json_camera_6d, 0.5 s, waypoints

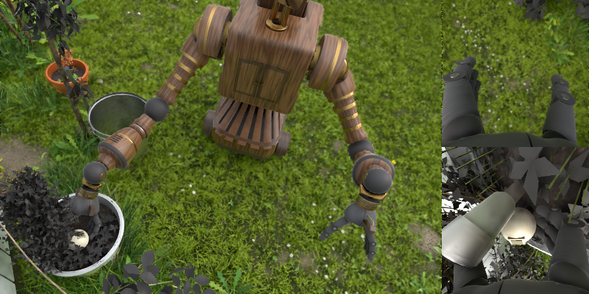R -508 303 1074, -34 93 16, 66 12 74, 71, tips 0 -44 145, 23 44 147, 0 45 147, -23 44 147. L 403 310 978, -24 90 36, -95 -29 8, 126, tips 0 76 145, 23 -74 147, 0 -74 147, -23 -74 147. Camera 1316, 12 -60 -79
{"right": {"position": [-0.508, 0.303, 1.074], "rotation": [-0.670, -0.361, 0.649, 0.657, 0.117, 0.744], "gripper": 0.071, "thumb": [0.000, -0.044, 0.145], "index": [0.023, 0.044, 0.147], "middle": [0.000, 0.045, 0.147], "ring": [-0.023, 0.044, 0.147]}, "left": {"position": [0.403, 0.310, 0.978], "rotation": [-0.177, 0.319, -0.931, -0.954, -0.289, 0.082], "gripper": 0.126, "thumb": [0.000, 0.076, 0.145], "index": [0.023, -0.074, 0.147], "middle": [0.000, -0.074, 0.147], "ring": [-0.023, -0.074, 0.147]}}

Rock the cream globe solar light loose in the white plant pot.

{"right": {"position": [-0.513, 0.302, 1.075], "rotation": [-0.656, -0.370, 0.658, 0.667, 0.123, 0.734], "gripper": 0.057, "thumb": [0.000, -0.036, 0.145], "index": [0.023, 0.037, 0.147], "middle": [0.000, 0.038, 0.147], "ring": [-0.023, 0.037, 0.147]}, "left": {"position": [0.403, 0.310, 0.978], "rotation": [-0.177, 0.319, -0.931, -0.954, -0.289, 0.082], "gripper": 0.126, "thumb": [0.000, 0.076, 0.145], "index": [0.023, -0.074, 0.147], "middle": [0.000, -0.074, 0.147], "ring": [-0.023, -0.074, 0.147]}}
